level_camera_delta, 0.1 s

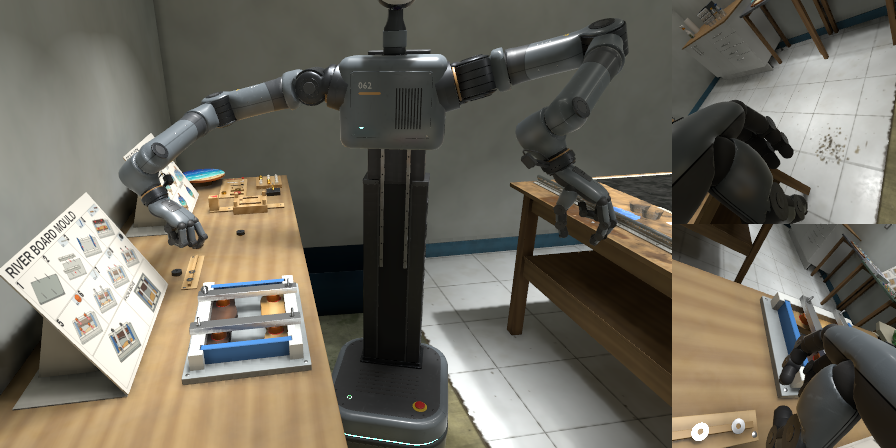R -385 485 1102, 1 100 -1, 90 -1 -44, 11, tips 17 27 107, 26 65 109, 6 44 75, -13 40 67. L 480 374 886, 0 100 0, -84 0 55, 39, tips 17 -19 124, 26 -75 125, 6 -74 125, -13 -40 66. Base. Camera 590, -1 36 93, 100 2 0

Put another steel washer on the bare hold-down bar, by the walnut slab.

R494533504501498501499t500499500i500500500m500500499r500500499 L500500500500500500499t500501500i500499500m500500500r500500500 B500500500
